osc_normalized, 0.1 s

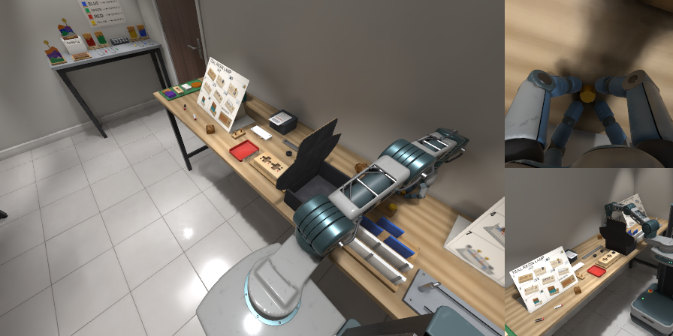R -2 -691 21, -1 0 -100, 89 -45 -1, 32, tips 0 -26 157, 25 0 157, 0 25 157, -25 0 157. Base. Camera 3 114 698, 53 -41 -74, -61 -79 0

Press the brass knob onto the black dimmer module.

[0.000, 0.000, 0.000, 0.000, 0.000, 0.000, 0.57, 0.000, 0.000, 0.000, -0.007, 0.000, -0.001, 0.000, 0.000, 0.000, 0.000, 0.000, 0.000, 0.000, 0.000, 0.000]
